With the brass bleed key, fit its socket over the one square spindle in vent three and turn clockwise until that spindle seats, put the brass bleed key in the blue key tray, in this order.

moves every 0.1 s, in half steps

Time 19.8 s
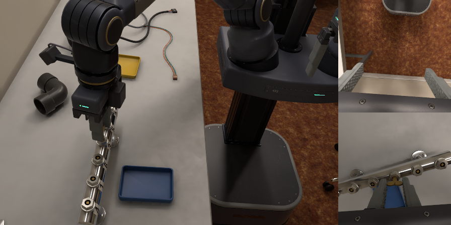C544 R479624361500600500523500597027e514558431 L593594380500600500600500498110e650533435

R502498501500526500500
R502498501500570500500
R502498501500600500500
R502498501500612500500e505500495
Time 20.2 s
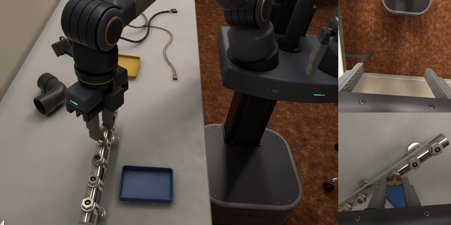C544 R479624361501600500554500584027e515557430 L593594380500600500600500498110e650533435

R502498501500614502500
R502498501500612500500
R502498501500610500500
R502498501500614500500
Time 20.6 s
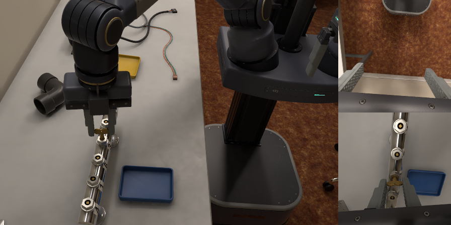C544 R479624361500600500600500506027e517556429 L593594380500600500600500498110e650533435

R502498501500612500500
R502498501500612500500
R502498501500614500500
R502498501500610500500
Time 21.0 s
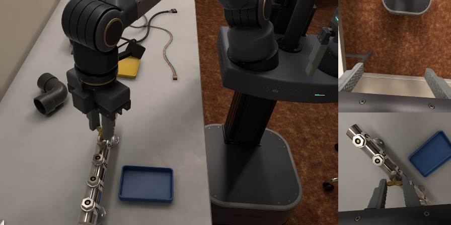C544 R479624361500600500572500430027e520555427 L593594380500600500600500498110e650533435

R502498501500612500500
R502498501500614500500
R502498501498600500500
R502498501498574500500
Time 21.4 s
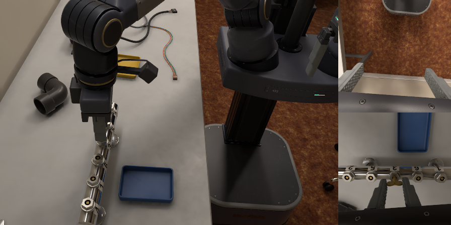C544 R479624361500600500500500400027e522555425 L593594380500600500600500498110e650533435

R502498501500548500500
R502498501500528500500
R502498501500516500515
R502498501498506500510
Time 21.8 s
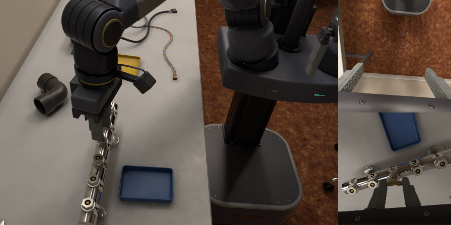C544 R479624361500600500474500403027e523555425 L593594380500600500600500498110e650533435

hold
hold
hold
hold
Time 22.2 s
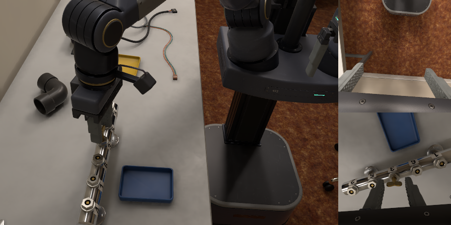C544 R479624361500600500474500403037e523554425 L593594380500600500600500498110e650533435

R501496504500474500500
R503496503500430500500
R502496501500400500500
R500498502500390500500
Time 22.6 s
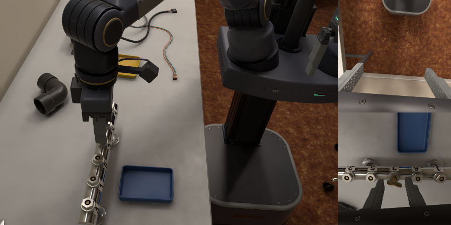C544 R479624361500600500508500400037e522554426 L593594380500600500600500498110e650533435

R500498502500388500500
R503498503500388500500
R503498503500386502500
R502498501500388502500
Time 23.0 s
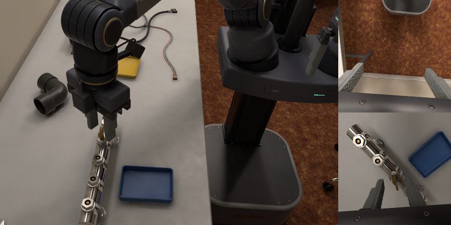C544 R479624361500600500585500447037e520555427 L593594380500600500600500498110e650533435

R502498501500388500500e481510508
R502498501500388500500
R501498504500390500500
R503498503500388500500
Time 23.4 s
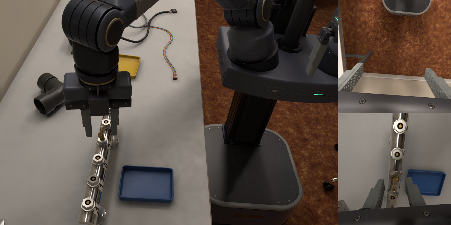C544 R479624361500600500597500526037e516556429 L593594380500600500600500498110e650533435

R502498501500386500500
R502496501500386500500
R500498502500400500500
R502498501498426500500
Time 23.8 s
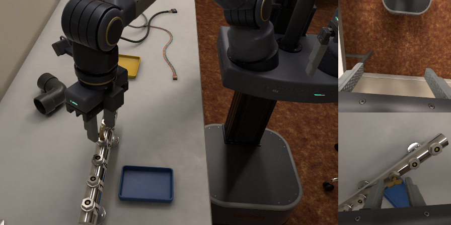C544 R479624361500600500548500588037e514558431 L593594380500600500600500498110e650533435

R502498501498452500500
R503496503500472500500
R502498501500486500500
R502498501
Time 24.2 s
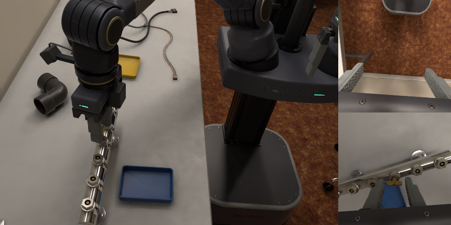C544 R479624361500600500524500597037e514558431 L593594380500600500600500498110e650533435

hold
hold
R502496501500500500463
hold
R502498501
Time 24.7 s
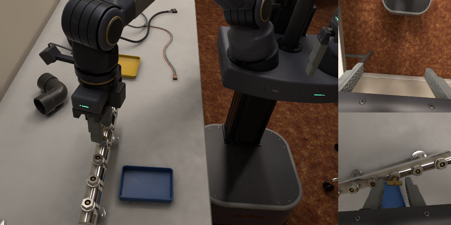C544 R479624361500600500523500597037e514558431 L593594380500600500600500498110e650533435

hold
hold
hold
hold
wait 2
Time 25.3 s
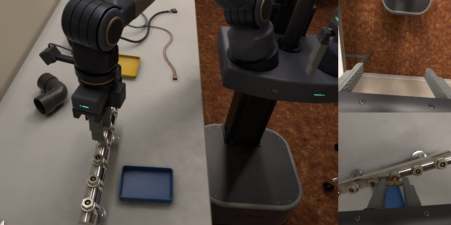C544 R479624361500600500523500597027e514558431 L593594380500600500600500498110e650533435

hold
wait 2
R502498501500546500500
R502498501500592500500
R502498501500610500500
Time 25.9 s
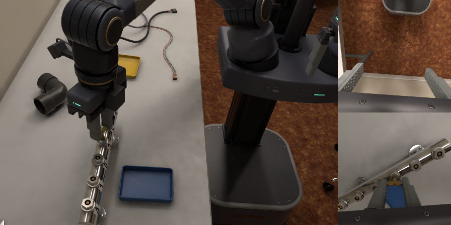C544 R479624361500600500554500584027e515557431 L593594380500600500600500498110e650533435

R502498501500612500500
R502498501500612500500
R502498501500610500500
R502498501500610500500
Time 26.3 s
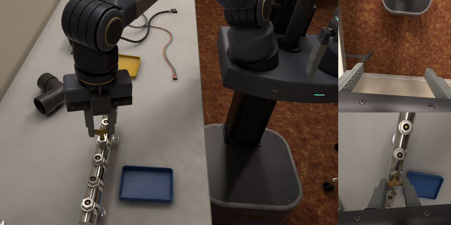C544 R479624361500600500599500516027e517556429 L593594380500600500600500498110e650533435

R502498501500612500500
R502498501500614500500
R502498501500612500500
R502498501500612500500
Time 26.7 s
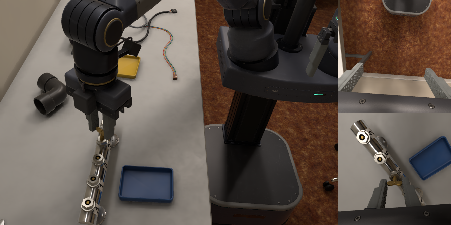C544 R479624361500600500579500439027e520555427 L593594380500600500600500498110e650533435

R502498501500614500500
R502498501500614500500e507502494
R502498501498610500500
R502496501498586500500
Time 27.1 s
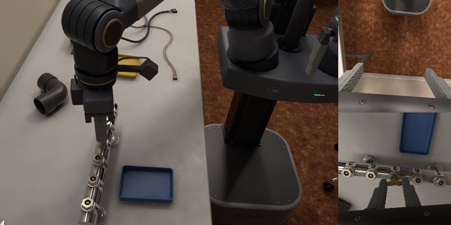C544 R479624361500600500508500400027e522555426 L593594380500600500600500498110e650533435

R502496501500562500500
R502496501500538500500
R502496501498522500515
R502496501498510500510
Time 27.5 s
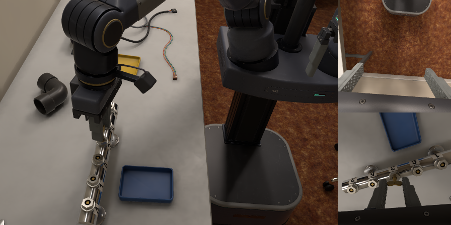C544 R479624361500600500475500403027e523554425 L593594380500600500600500498110e650533435

hold
hold
hold
hold
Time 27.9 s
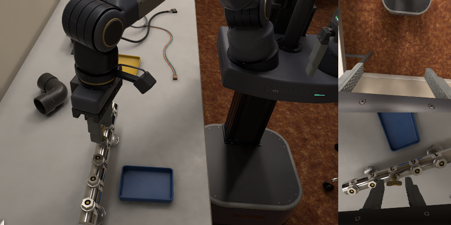C544 R479623361500600500474500403037e523554425 L593594380500600500600500498110e650533435

R503498503500492500500
R503498503500454500500
R501498504500412500500
R501498504500392500500
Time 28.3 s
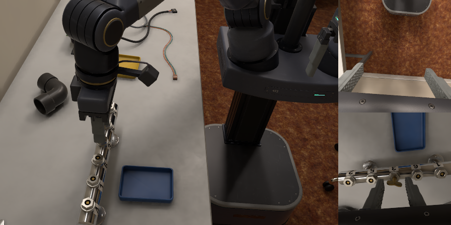C544 R479624361500600500507500400037e522554426 L593594380500600500600500498110e650533435

R500498502500388500500
R502498501500390500500
R502498501500386500500
R502498501500388500500
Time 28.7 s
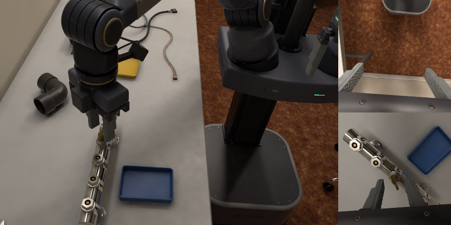C544 R479624361500600500572500431037e520555427 L593594380500600500600500498110e650533435

R500498502500390500500
R502498501498390500500
R503498503498388500500
R503498503500386502500
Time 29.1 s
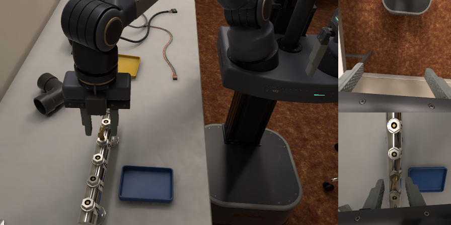C544 R479624361500600500599500516037e517556429 L593594380500600500600500498110e650533435

R502498501500386502500
R500498502500388500500
R501496504500394500500
R503498503500410500500
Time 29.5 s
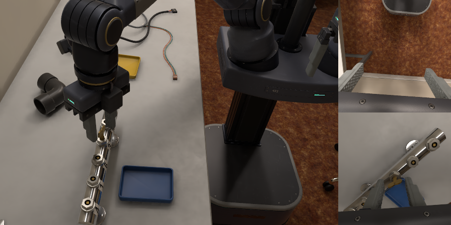C544 R479624361500600500555500583037e515557430 L593594380500600500600500498110e650533435

R502498501500436500500
R502498501500462500500
R502498501498480500500
R502498501498492500500
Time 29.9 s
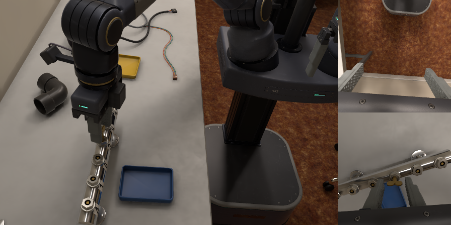C544 R479624361500600500524500597037e514557431 L593594380500600500600500498110e650533435

R502496501500498500500
hold
R502498501500500500463
hold
hold
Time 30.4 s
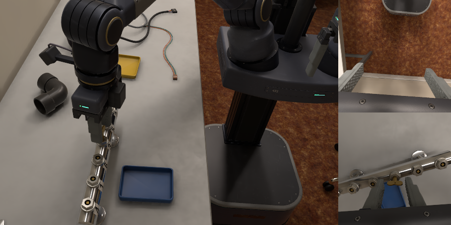C544 R479624361500600500523500597037e514558431 L593594380500600500600500498110e650533435

hold
hold
hold
R501498504500508500500
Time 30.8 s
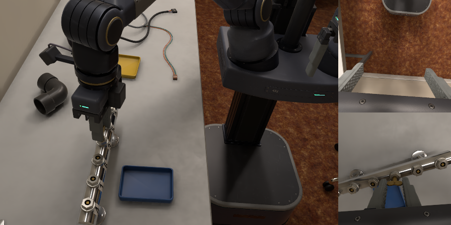C544 R479624361500600500524500597027e514558431 L593594380500600500600500498110e650533435

R501498504500542500500e498502499
R503498503500580500500
R503498503500598502500
R502498501502602500500
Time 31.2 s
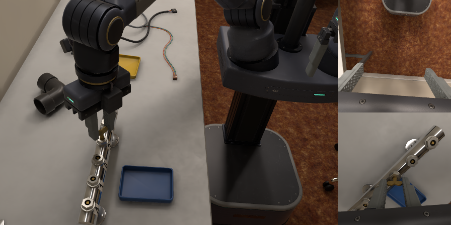C544 R479624361500600500574501567027e515556431 L593594380500600500600500498110e650533435

R502498501502602500500
R502498501500602500500
R503498503500604500500
R503498503500604500500
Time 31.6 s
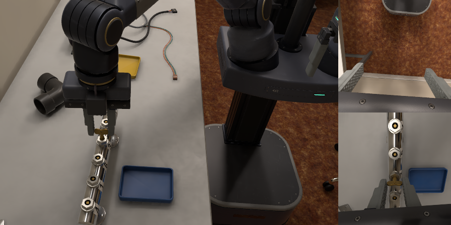C544 R479624361500600500600500498027e517556429 L593594380500600500600500498110e650533435

R502498501500602500500
R502498501500602500500
R502498501500602500500
R502496501500602500500
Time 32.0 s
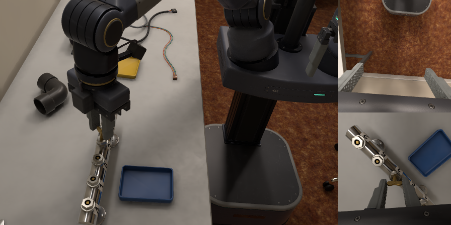C544 R479624361500600501570500429027e520555427 L593594380500600500600500498110e650533435

R502496501498602500500
R502496501498600500500
R502496501498582500500
R502496501500562500500
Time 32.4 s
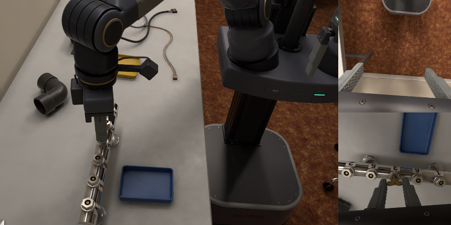C544 R479624361500600500512500401027e522554426 L593594380500600500600500498110e650533435

R502496501500538500500
R502496501498520500500
R502496501498508500500
hold
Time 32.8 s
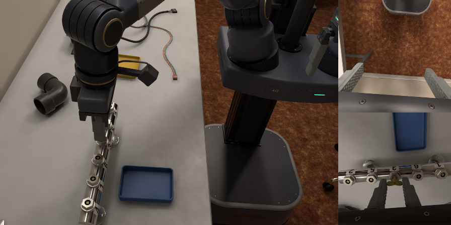C544 R479624361500600500498500400027e523554425 L593594380500600500600500498110e650533435

hold
hold
R502496501500514500500e494506501
R502496501500528500500
R502496501498534500500
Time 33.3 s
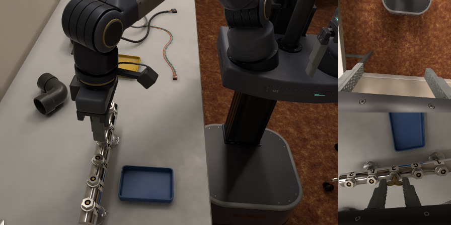C544 R479624361500600501488501401027e522555425 L593594380500600500600500498110e650533435

R502496501498532500500
R502496501498530500500
R502496501500528500500
R502498501500498500500
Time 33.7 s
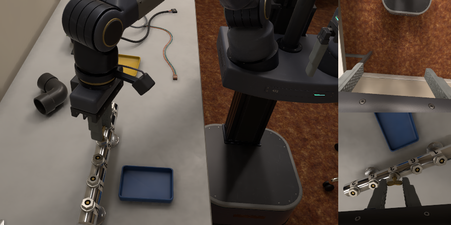C544 R479624361500600500469500405027e523554425 L593594380500600500600500498110e650533435

hold
hold
hold
hold
R500492502
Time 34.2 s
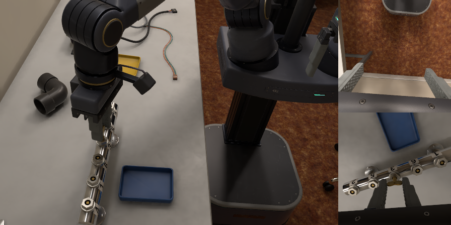C544 R479624361500600500472500404027e523554425 L593594380500600500600500498110e650533435

R502488501
R502480501
R502476501499498502500
R504476501494488510500
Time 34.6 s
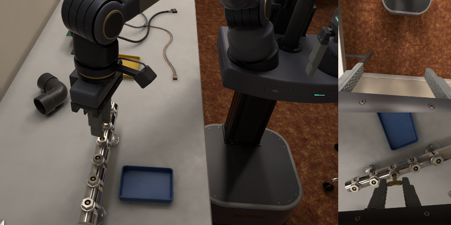C544 R479620361499600499474499403027e523554426 L593594380500600500600500498110e650533435

R511482495490476521500
R530494487489466531500
R550506478489456540500
R567526472490452545500
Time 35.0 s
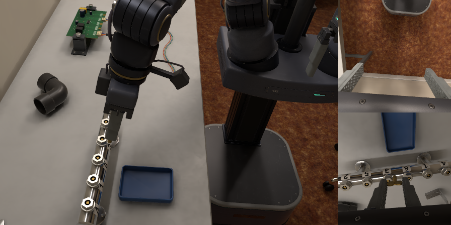C544 R486620357476596488503488401027e531543432 L593594380500600500600500498110e650533435

R579546469493450549500
R575562470495452550500
R562568473499458549500
R541562482501466541500
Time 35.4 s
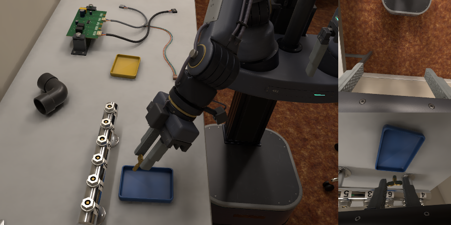C544 R500634351450582474539495408027e544539429 L593594380500600500600500498110e650533434

R521550491501474533500
R506528499500486518500
hold
hold
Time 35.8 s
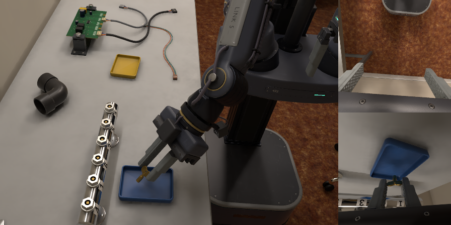C544 R501639350443576469548500412027e553541423 L593594380500600500600500498110e650533435

R503496503500500500500
hold
R502498501500500500507
R502508501
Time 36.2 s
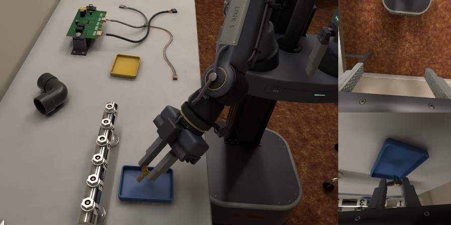C544 R502639350443576469548500412027e553541423 L593594380500600500600500498110e650533435

R502518501502500500500
R502520501e497512486
R502516501e497510488
R505512505e503506493
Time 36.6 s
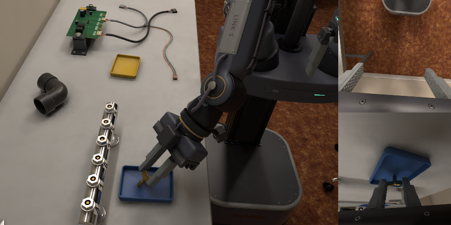C544 R502644350444577470548500412027e553543421 L593594380500600500600500498110e650533435

R508508506
R510506506
R510508506500498500507
R510510506
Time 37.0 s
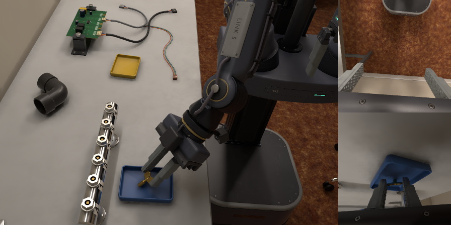C544 R503646351444577469548500413028e554543420 L593594380500600500600500498110e650533435

R507510504500500500500
hold
hold
R500498502
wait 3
R500498502500500500515
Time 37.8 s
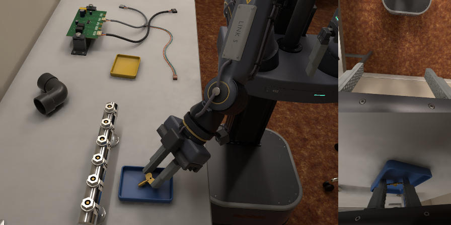C544 R504647351444577469548500412028e555544419 L593594380500600500600500498110e650533435

R502498501500500500509
hold
hold
hold
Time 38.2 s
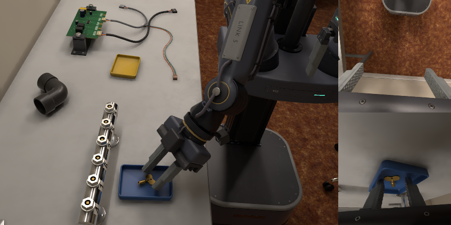C544 R504647351444577469548500412037e555544419 L593594380500600500600500498110e650533435

R500498502
R500486502
R503466503
R507442504
